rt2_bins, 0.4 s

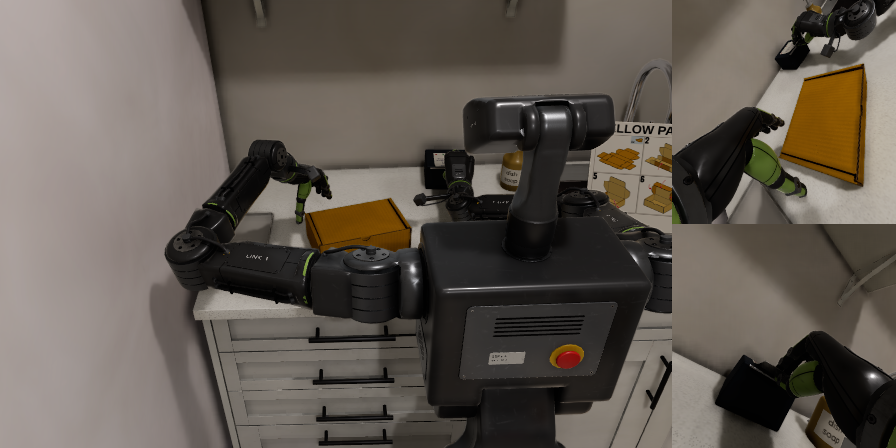R 750 -33 1000, 88 -9 -47, 47 -5 88, 0, tips 16 41 123, 21 53 125, 4 53 125, -12 50 121, -27 49 109. L 517 334 1032, 7 -5 -100, -82 57 -9, 96, tips 15 10 123, 21 -102 125, 4 -105 125, -13 -105 122, -27 -101 104. Base. Camera -603 257 1744, 82 2 -56, 0 -100 -4

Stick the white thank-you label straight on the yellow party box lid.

0 106 130 163 126 108 128 255 128 128 128 128 128 128 128 128 128 127 129 128 128 128 128 128 128 128 128 128 128 0 128 128 128 128 128 128 128 128 128 128 128 128 128 128 128 128 128 128
